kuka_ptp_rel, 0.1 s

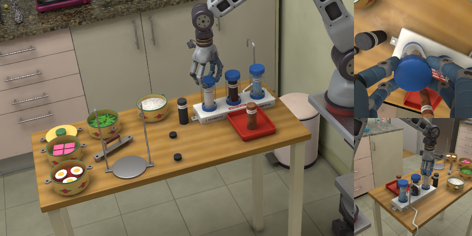R joints 16 20 102 0 58 140, 805 -141 1004, 0 0 -100, -91 -42 0, 36, tips 19 -26 145, 18 26 146, -18 28 145, -18 -27 146. Torso joints 357. Camera 1319 1484 2006, -19 -81 -56, -95 29 -10

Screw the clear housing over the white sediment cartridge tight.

PTP_REL {A1 -0.01, A2 -0.02, A3 0.03, A4 -0.04, A5 -0.04, A6 2.49}
GRIP(21.4)
